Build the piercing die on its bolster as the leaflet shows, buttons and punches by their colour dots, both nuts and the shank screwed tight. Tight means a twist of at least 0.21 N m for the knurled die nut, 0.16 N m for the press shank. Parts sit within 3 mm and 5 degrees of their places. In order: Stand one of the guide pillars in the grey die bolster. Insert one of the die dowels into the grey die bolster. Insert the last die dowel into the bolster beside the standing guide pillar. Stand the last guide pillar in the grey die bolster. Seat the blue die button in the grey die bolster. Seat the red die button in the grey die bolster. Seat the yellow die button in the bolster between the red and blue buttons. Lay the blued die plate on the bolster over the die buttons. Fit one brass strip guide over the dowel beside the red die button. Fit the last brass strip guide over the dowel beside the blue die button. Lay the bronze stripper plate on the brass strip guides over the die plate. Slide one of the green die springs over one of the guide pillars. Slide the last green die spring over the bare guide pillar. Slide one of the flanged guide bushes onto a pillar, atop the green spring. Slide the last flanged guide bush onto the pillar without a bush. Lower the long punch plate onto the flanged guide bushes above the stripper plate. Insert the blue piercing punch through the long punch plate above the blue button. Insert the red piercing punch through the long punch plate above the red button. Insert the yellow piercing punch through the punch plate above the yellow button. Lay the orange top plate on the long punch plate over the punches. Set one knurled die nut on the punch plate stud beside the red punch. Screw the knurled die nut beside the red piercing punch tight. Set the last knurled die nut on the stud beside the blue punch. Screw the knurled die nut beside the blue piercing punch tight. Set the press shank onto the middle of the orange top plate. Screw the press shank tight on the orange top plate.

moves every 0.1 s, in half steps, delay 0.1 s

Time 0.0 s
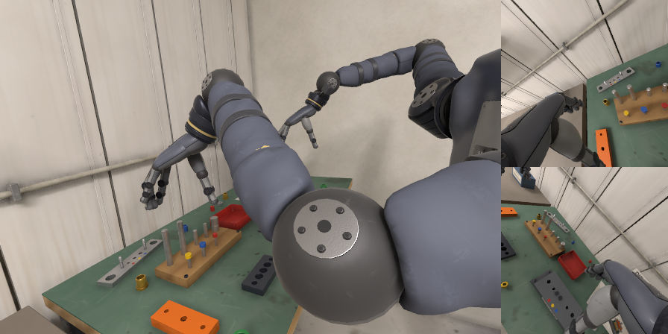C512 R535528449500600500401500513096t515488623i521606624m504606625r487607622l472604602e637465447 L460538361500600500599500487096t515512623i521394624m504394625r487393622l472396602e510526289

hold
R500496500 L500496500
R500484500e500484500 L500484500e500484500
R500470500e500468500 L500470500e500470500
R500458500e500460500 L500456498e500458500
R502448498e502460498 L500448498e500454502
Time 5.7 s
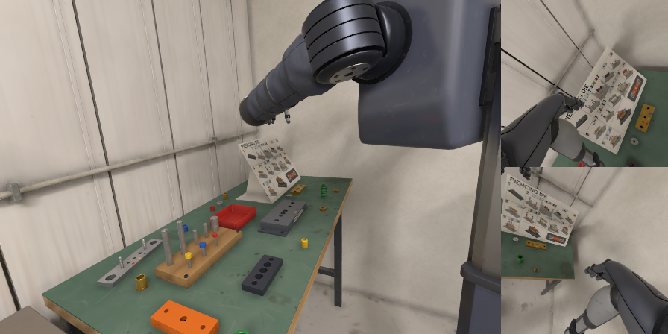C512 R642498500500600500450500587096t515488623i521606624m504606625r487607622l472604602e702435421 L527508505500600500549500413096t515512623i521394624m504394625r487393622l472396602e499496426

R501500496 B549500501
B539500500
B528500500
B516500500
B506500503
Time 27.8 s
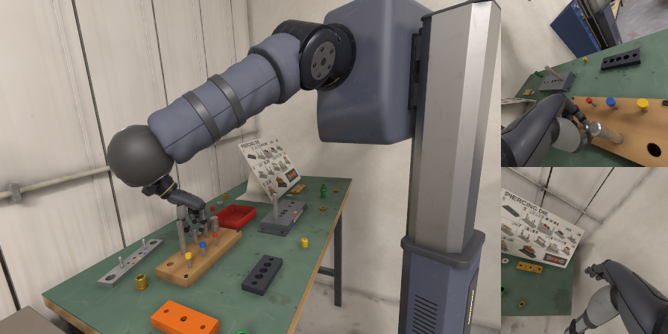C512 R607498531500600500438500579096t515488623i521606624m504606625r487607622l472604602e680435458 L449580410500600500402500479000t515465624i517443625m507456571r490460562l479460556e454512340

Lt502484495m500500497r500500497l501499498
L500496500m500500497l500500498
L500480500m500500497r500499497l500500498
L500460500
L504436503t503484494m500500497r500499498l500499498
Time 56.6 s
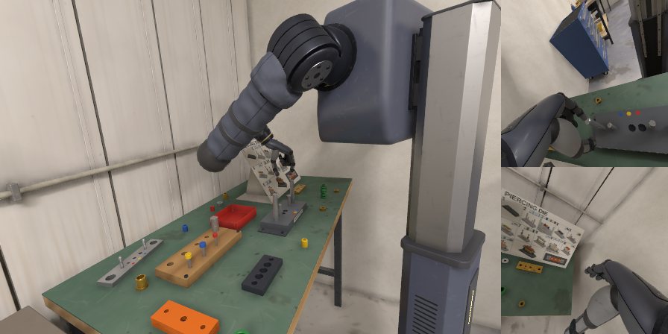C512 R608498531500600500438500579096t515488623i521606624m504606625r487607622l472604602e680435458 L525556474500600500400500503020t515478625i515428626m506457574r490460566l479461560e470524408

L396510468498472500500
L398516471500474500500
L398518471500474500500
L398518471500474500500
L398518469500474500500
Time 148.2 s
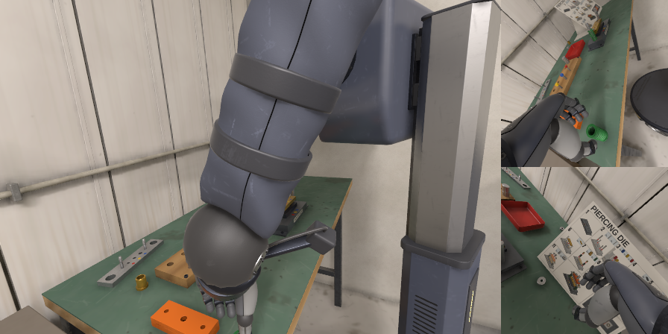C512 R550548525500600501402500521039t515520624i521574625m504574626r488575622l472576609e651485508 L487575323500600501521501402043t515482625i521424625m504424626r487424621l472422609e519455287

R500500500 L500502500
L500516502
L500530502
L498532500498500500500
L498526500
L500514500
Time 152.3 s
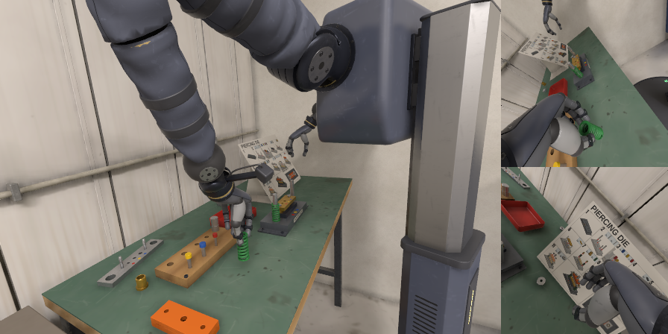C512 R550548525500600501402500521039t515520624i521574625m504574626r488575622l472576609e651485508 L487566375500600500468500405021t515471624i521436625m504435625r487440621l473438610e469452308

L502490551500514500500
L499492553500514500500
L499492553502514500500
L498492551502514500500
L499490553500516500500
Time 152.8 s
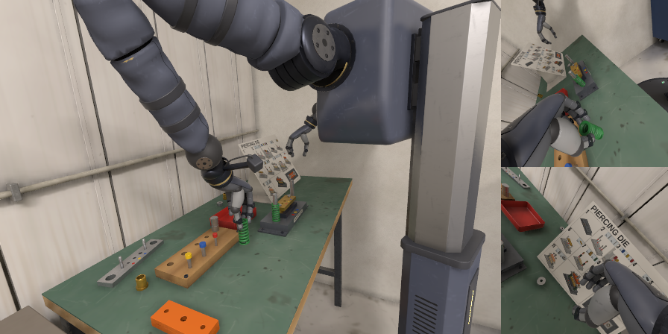C512 R550548525500600501402500521039t515520624i521574625m504574626r488575622l472576609e651485508 L487564389500600500456500410021t515471624i521436625m504435625r487440621l473438610e455452324

L501490564500518500500
L501490572502520500500
L499488582502522500500
L500484596502526500500
L507482606502530500500
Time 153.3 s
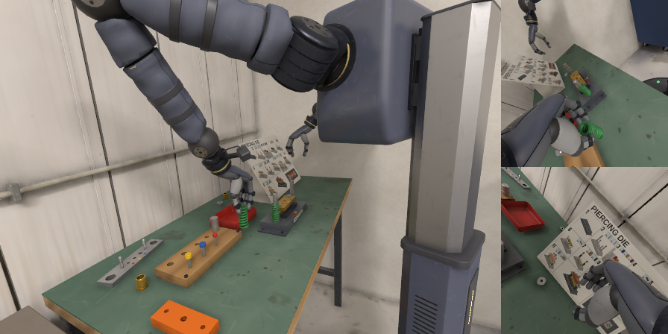C512 R550548525500600501402500521039t515520624i521574625m504574626r488575622l472576609e651485508 L486561408500600499440499420021t515471624i521436625m504435625r487440621l473438610e446449348

L510480608502530500500e498488616
L516478608502530500500
L525476605502530500500
L535474595502530498500
L542474582502528498500e519500574
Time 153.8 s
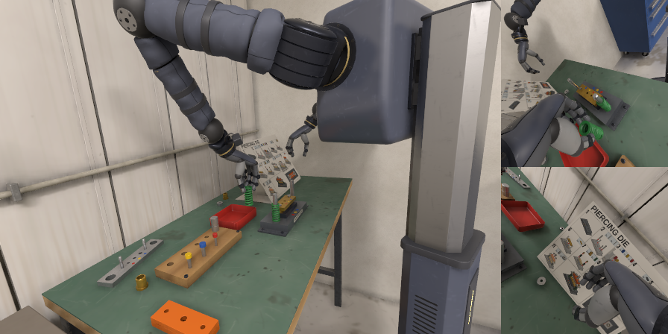C512 R550548525500600501402500521039t515520624i521574625m504574626r488575622l472576609e651485508 L490557434500600500421500438021t515471624i521436625m504435625r487440621l473438610e446445381

L546474571502524500500e507522546
L547476559502522500500e495538525
L528484532502514500500e494528511
L508492510e498512502
L500498500
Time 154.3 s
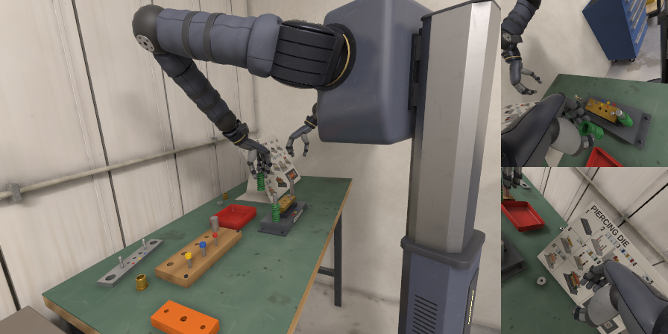C512 R550548525500600501402500521039t515520624i521574625m504574626r488575622l472576609e651485508 L502551452500600500410500457021t515471624i521436625m504435625r487440621l473438610e448450394

hold
hold
L482496486500490500500
L463492470500480500500
L448486456500474498500
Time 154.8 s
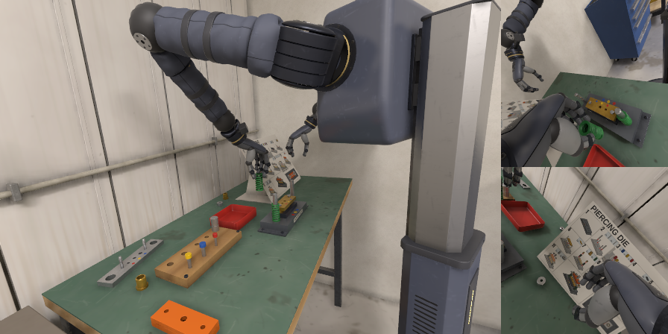C512 R550548525500600500402500521039t515520624i521574625m504574626r488575622l472576609e651486508 L500550451500600501411500454021t515471624i521436625m504435625r487440621l473438610e447449391

L437484448500468500500
L430484443498464500500
L430484443498464500500
L430484445500464500500
L430484445500464502500e512486402
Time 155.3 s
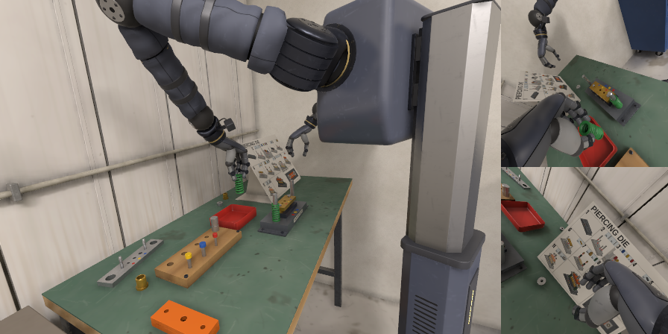C512 R550548525500600500402500521039t515520624i521574625m504574626r488575622l472576609e651486508 L481546435501600501431501427021t515471624i521436625m504435625r487440621l473438610e445444367

L428486442498464502500
L428486442498464500500
L431484447498466500500
L438486452498470502500
L449488461498474502500
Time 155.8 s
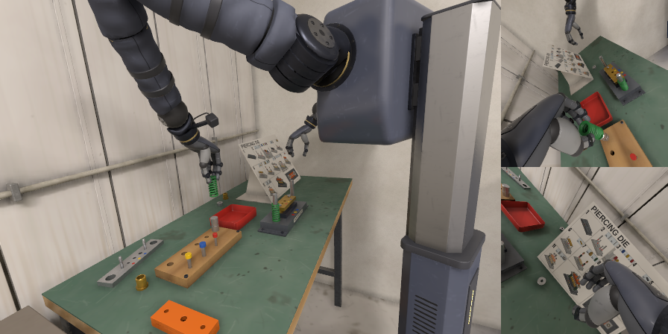C512 R550548525500600500402500521039t515520624i521574625m504574626r488575622l472576609e651485508 L463542420501600501459501409021t515471624i521436625m504435625r487440621l473438610e450442341

L461492469498480502500
L479494483498490502500
L493498494
hold
hold
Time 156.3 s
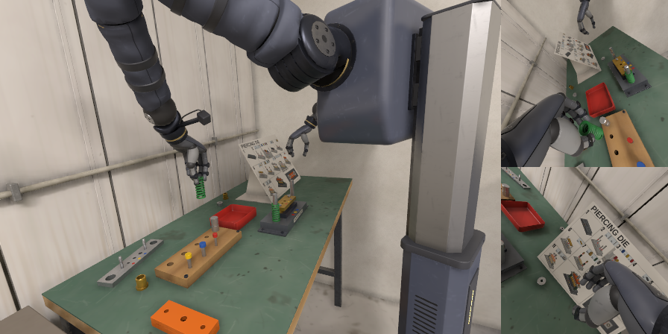C512 R550548525500600501402500521039t515520624i521574625m504574626r488575622l472576609e651485508 L456541414501600500470500405021t515471624i521436625m504435625r487440621l473438610e455440334

hold
hold
L500498498500498500500e501504494
L499500496500496500500e502506490
L501502496500496500500e502506490
L503504496500496500500e500508492
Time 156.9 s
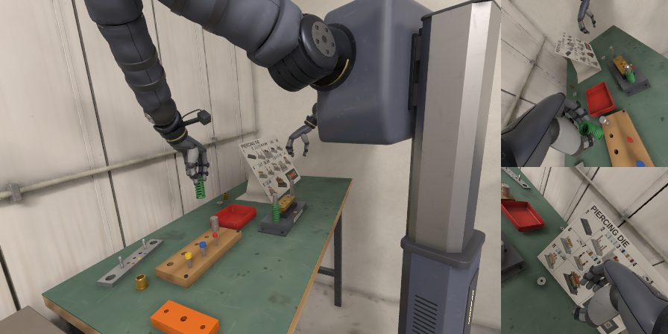C512 R550548525500600501402500521039t515520624i521574625m504574626r488575622l472576609e651485508 L456541414500600500471500404021t515471624i521436625m504435625r487440621l473438610e455441333

L504504499500496500500e500510492
L506504501500496500500e498514491
L509506504e497512495
L511506504e495516493
L511506506e495526487
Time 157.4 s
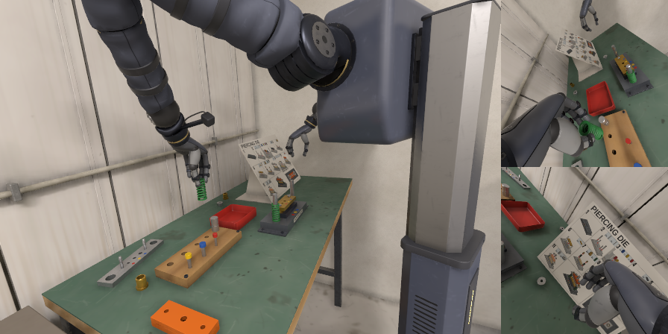C512 R550548525500600501402500521039t515520624i521574625m504574626r488575622l472576609e651485508 L457542414501600500474500403021t515471624i521436625m504435625r487440621l473438610e454444331

L511504508e495532485
L511506506e496542479
L512504509e498560471
L512504509e499576465
L512504509e503592468
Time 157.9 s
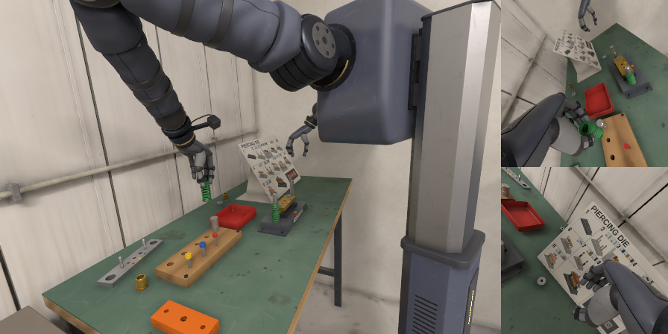C512 R550548525500600500402500521039t515520624i521574625m504574626r488575622l472576609e651486508 L460544416501600500474500403021t515471624i521436625m504435625r487440621l473438610e453455326

L512504511500502500500e504588470
Re500502500 L514504511e503576486
L514504513500502502500
L517504516500504502500e497550505
L519504516500504500500e496540507
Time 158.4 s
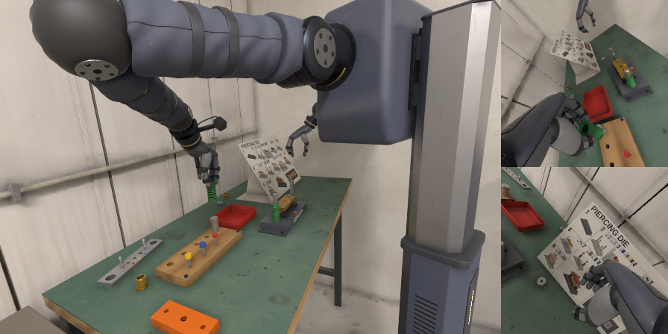C512 R550548525500600501402500521039t515520624i521574625m504574626r488575622l472576609e651486508 L464546419500600500473500404021t515471624i521436625m504435625r487440621l473438610e454476320

L522504521500506500500e492538517
L528506522500508500500e491538523
L531502529502508500500e488532528
L536504532500510500500e484532536
L541502539500512500500e482534547
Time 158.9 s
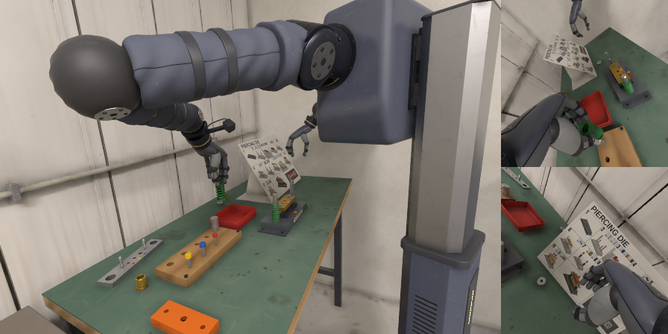C512 R550548525500600501402500521039t515520624i521574625m504574626r488575622l472576609e651486508 L470547425500600500468500405021t515471624i521436625m504435625r487440621l473438610e452487325

L549502547500516500500e480538559
L558498553500522500500e476534575
L569494559500526498500e475530589
L577490563502528500500e479526602
L579488561502530500500e485520609
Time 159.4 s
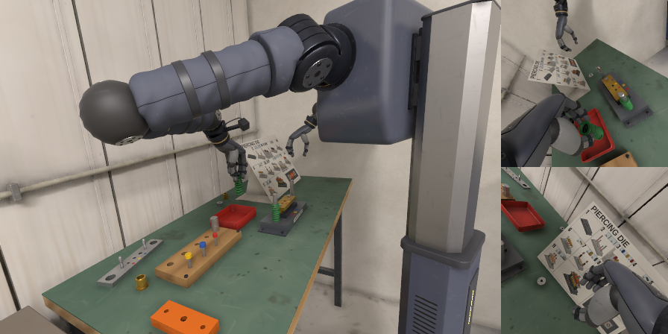C512 R550548525500600501402500521039t515520624i521574625m504574626r488575622l472576609e651485508 L485547439500600500451500413021t515471624i521436625m504435625r487440621l473438610e446496344

L578486557500532500500e490512608
L575484550500532500500e497508604
L571484543500530500500e502504597
L566486538500530500500e506500587
L560486535500528498500e510496580
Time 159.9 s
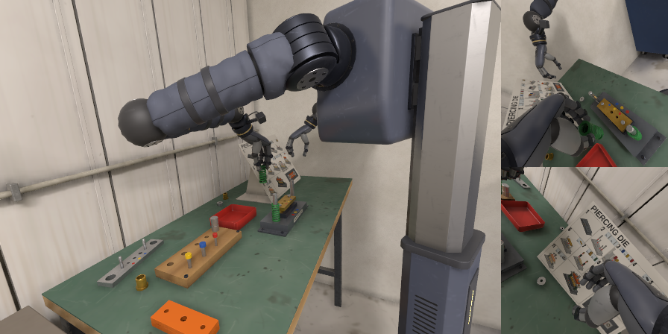C512 R550548525500600501402500521039t515520624i521574625m504574626r488575622l472576609e651485508 L504544453500600500430500428021t515471624i521436625m504435625r487440621l473438610e443499373

L555486530502526498500e514494572
L550488525502524500500e517496567
L545490522500522500500e514492558
L539492520500520498500e514490550
L531494517500516498500e514490542
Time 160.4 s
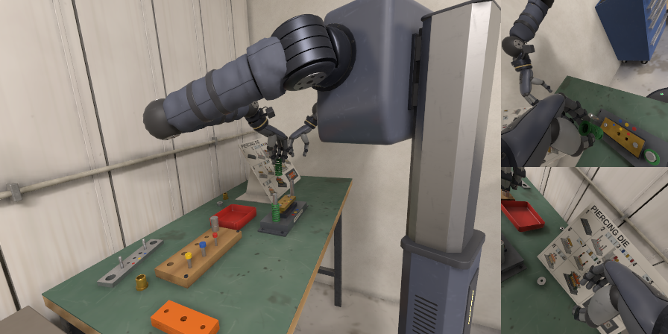C512 R550548525500600501402500521039t515520624i521574625m504574626r488575622l472576609e651486508 L519541461500600500414500448021t515471624i521436625m504435625r487440621l473438610e447498392

L524496511500514500500e511492533
L516496510502510500500e509492524
L511496506502506500500
L505498503500504500500
hold
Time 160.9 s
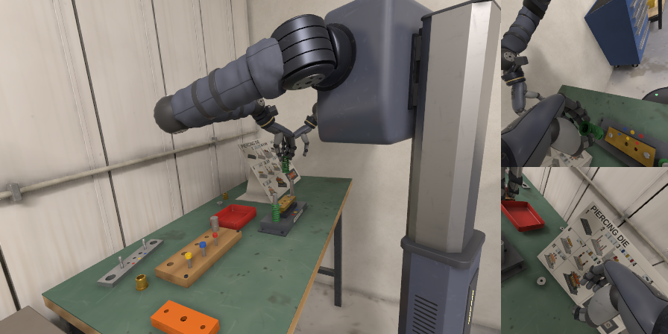C512 R550548525500600501402500521039t515520624i521574625m504574626r488575622l472576609e651485508 L526540465500600500408500460021t515471624i521436625m504435625r487440621l473438610e449496400

hold
L504482503500504500500
L510470512500512500500
L524484532500524500500
L533512546500532500500
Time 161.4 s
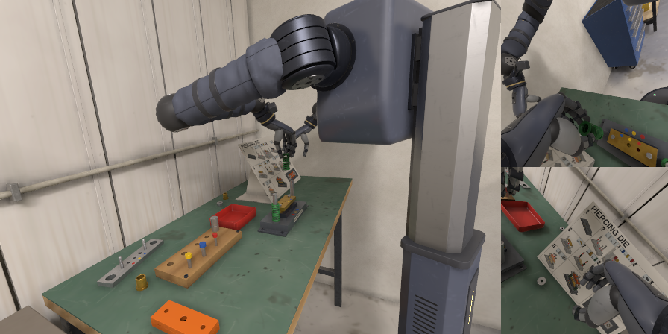C512 R550548525500600501402500521039t515520624i521574625m504574626r488575622l472576609e651485508 L527537466500600500407500464021t515471624i521436625m504435625r487440621l473438610e450494403

L527540538500534500500
L514558519500532500500
L505554505500524500500
L500538498500514500500
L498518500502506498500
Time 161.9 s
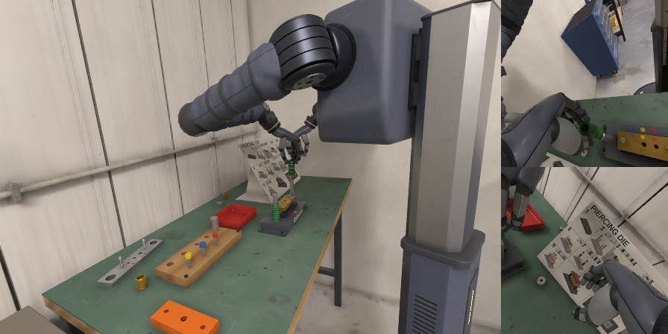C512 R550548525500600500402500521039t515520624i521574625m504574626r488575622l472576609e651485508 L533547475500600499400500493021t515471624i521436625m504435625r487440621l473438610e459500415

L500506500
hold
hold
L498500502
L495502503
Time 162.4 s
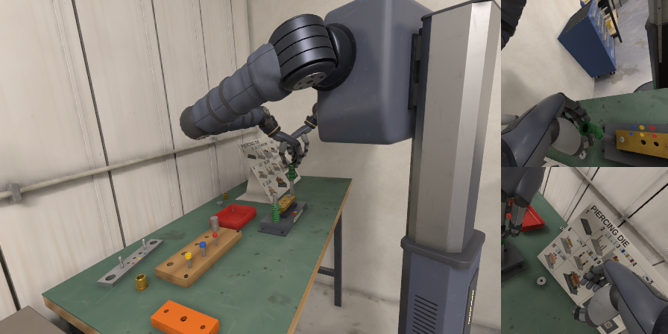C512 R550548525500600500402500521039t515520624i521574625m504574626r488575622l472576609e651485508 L533549475501600500400501496021t515471624i521436625m504435625r487440621l473438610e460502415

L498506502
L500508500
L502508500
L500506500
hold
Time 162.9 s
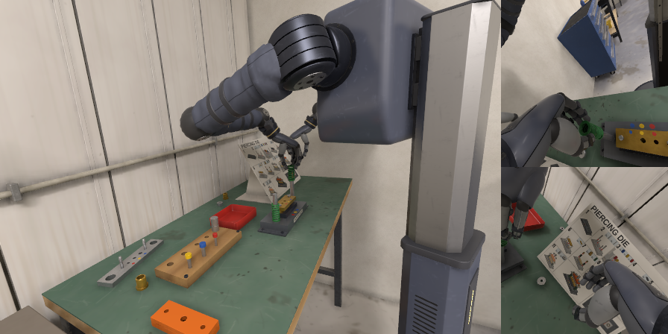C512 R550548525500600501402500521039t515520624i521574625m504574626r488575622l472576609e651485508 L532551475501600500400501496021t515471624i521436625m504435625r487440621l473438610e460502414

hold
L500500498
hold
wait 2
L500514500
L500528500
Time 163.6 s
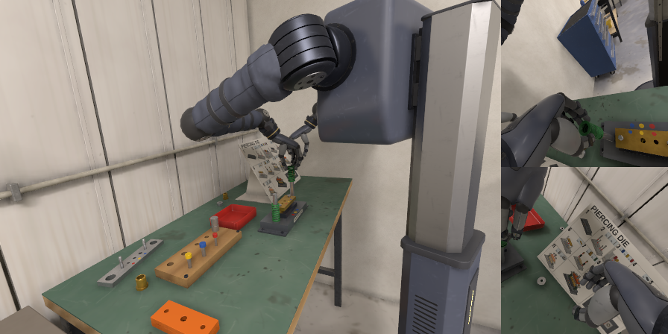C512 R550548525500600501402500521039t515520624i521574625m504574626r488575622l472576609e651485508 L532552475501600500400501496021t515471624i521436625m504435625r487440621l473438610e460503414

L500532500
L500532500
L500532500
L500532500
L500532500
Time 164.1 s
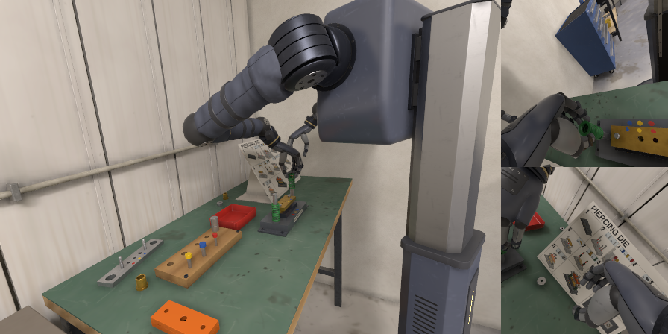C512 R550548525500600501402500521039t515520624i521574625m504574626r488575622l472576609e651485508 L532560475501600500400501496021t515471624i521436625m504435625r487440621l473438610e462507414

L500532498
L500532498
L500532500
L500532500
L500530500i500506498m500504499
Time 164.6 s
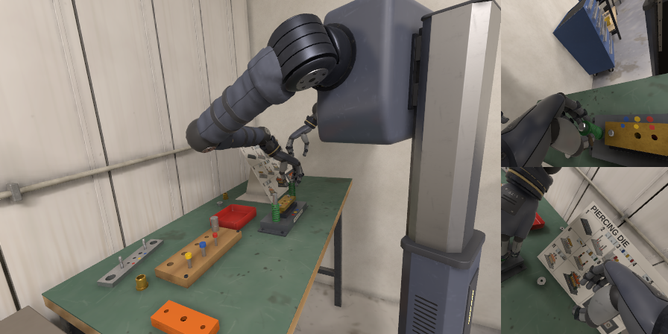C512 R550548525500600501402500521039t515520624i521574625m504574626r488575622l472576609e651485508 L532569475501600500400501496021t515471624i521436625m504435625r487440621l473438610e464511413

L500520500
L500512498
L500506498
L500504500
L500502500
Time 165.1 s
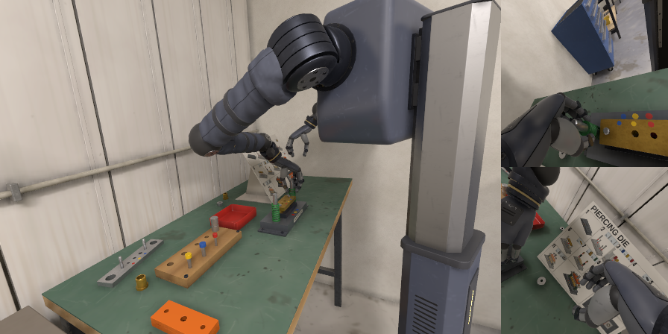C512 R550548525500600501402500521039t515520624i521574625m504574626r488575622l472576609e651485508 L532575475501600500400501496021t515471624i522436625m504435625r487440621l473438610e465513412

hold
hold
hold
L498502500t500495499i499503499m500502499
Lt500501500i500501500m500501500
Lt500502500i500499500m500498500r500498500l500498500
